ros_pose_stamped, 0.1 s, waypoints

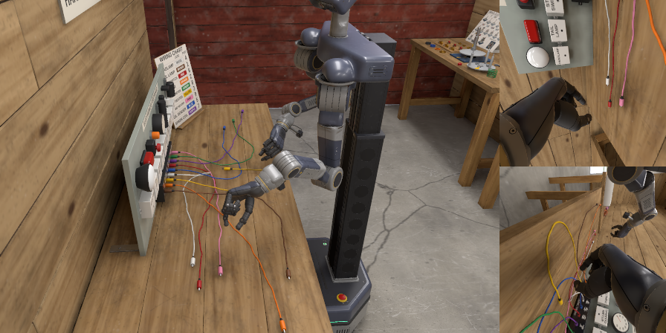R 283 -29 900, 76 11 -64, -14 99 0, 13, tips 15 27 124, 15 67 125, 6 43 74, -10 40 66, -21 39 59. L 420 489 971, 33 69 -64, -90 43 0, 12, tips 15 -27 125, 15 -66 125, 6 -44 75, -10 -40 66, -21 -40 59. Base. Camera 424 1415 1733, -5 -85 -52, -100 6 0
right_pose: {position: {x: 0.2835, y: -0.0291, z: 0.9004}, orientation: {x: -0.063, y: 0.903, z: 0.029, w: 0.424}}
right_gripper: {position: 0.0127}
right_thumb: {thumb_x: 0.0149, thumb_y: 0.0273, thumb_z: 0.1242}
right_index: {index_x: 0.0151, index_y: 0.0668, index_z: 0.1254}
right_middle: {middle_x: 0.0064, middle_y: 0.0433, middle_z: 0.0742}
right_ring: {ring_x: -0.0100, ring_y: 0.0404, ring_z: 0.0655}
right_little: {little_x: -0.0213, little_y: 0.0386, little_z: 0.0592}
left_pose: {position: {x: 0.4199, y: 0.4885, z: 0.9707}, orientation: {x: -0.484, y: 0.767, z: 0.226, w: 0.357}}
left_gripper: {position: 0.0124}
left_thumb: {thumb_x: 0.0148, thumb_y: -0.0274, thumb_z: 0.1246}
left_index: {index_x: 0.0151, index_y: -0.0658, index_z: 0.1255}
left_middle: {middle_x: 0.0063, middle_y: -0.0439, middle_z: 0.0745}
left_ring: {ring_x: -0.0097, ring_y: -0.0401, ring_z: 0.0658}
left_little: {little_x: -0.0211, little_y: -0.0395, little_z: 0.0591}
base: {forward: 0.0000, left: 0.0000, turn_left: 0.000}

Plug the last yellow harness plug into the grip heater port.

right_pose: {position: {x: 0.3727, y: -0.0444, z: 0.9104}, orientation: {x: -0.019, y: 0.906, z: 0.008, w: 0.424}}
right_thumb: {thumb_x: 0.0148, thumb_y: 0.0259, thumb_z: 0.1238}
right_index: {index_x: 0.0150, index_y: 0.0663, index_z: 0.1253}
right_middle: {middle_x: 0.0063, middle_y: 0.0436, middle_z: 0.0738}
right_ring: {ring_x: -0.0100, ring_y: 0.0405, ring_z: 0.0651}
right_little: {little_x: -0.0210, little_y: 0.0386, little_z: 0.0592}
left_pose: {position: {x: 0.4206, y: 0.4882, z: 0.9708}, orientation: {x: -0.479, y: 0.768, z: 0.226, w: 0.361}}
left_gripper: {position: 0.0122}
left_thumb: {thumb_x: 0.0145, thumb_y: -0.0275, thumb_z: 0.1249}
left_index: {index_x: 0.0146, index_y: -0.0659, index_z: 0.1255}
left_middle: {middle_x: 0.0062, middle_y: -0.0437, middle_z: 0.0745}
left_ring: {ring_x: -0.0098, ring_y: -0.0400, ring_z: 0.0654}
left_little: {little_x: -0.0208, little_y: -0.0396, little_z: 0.0587}
base: {forward: -0.0001, left: 0.0006, turn_left: 0.000}
